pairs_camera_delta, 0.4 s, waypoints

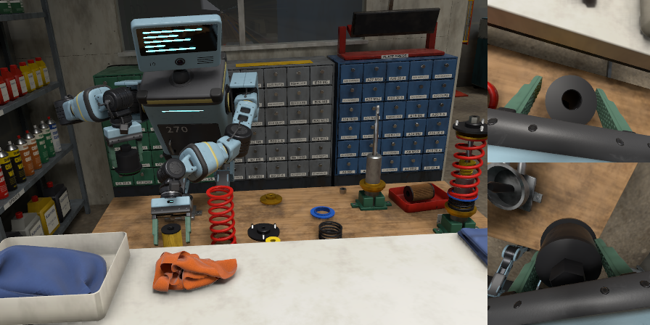R -387 -7 1396, 4 93 37, -83 23 -50, 77. L -204 220 1189, 8 92 -39, -100 7 -5, 79. Base. Camera 683, -5 -93 -37

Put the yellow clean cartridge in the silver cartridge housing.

R: position x=+0 y=+0 z=+0 grip=-10 | L: position x=-1 y=+0 z=+1 rotation rx=+0.0 ry=+0.0 rz=-0.1 grip=-8 | base forward=+0 left=+0 turn_left=+0.0
